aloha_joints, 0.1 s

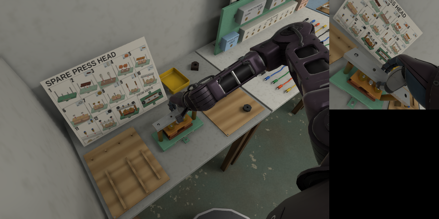R joints 56 76 -87 124 26 -68 95, 417 -317 131, 0 0 -100, 88 -47 0, 26, tips 13 20 104, 20 59 105, 5 59 105, -9 36 47, -18 35 42. Torso joints 759. Base. Camera 245 63 741, 30 -50 -81, -90 -44 -6
[0.979, 1.330, -1.521, 2.165, 0.447, -1.190, 1.651, 0.32, 0.013, 0.020, 0.104, 0.020, 0.059, 0.105, 0.005, 0.059, 0.105, -0.009, 0.036, 0.047, -0.018, 0.035, 0.042, 0.759, 0.000, 0.000, 0.000]

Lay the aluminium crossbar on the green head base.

[0.967, 1.322, -1.525, 2.155, 0.431, -1.183, 1.661, 0.14, 0.015, 0.049, 0.093, 0.018, 0.043, 0.100, 0.004, 0.044, 0.099, -0.009, 0.036, 0.047, -0.018, 0.035, 0.042, 0.760, 0.000, 0.000, 0.000]
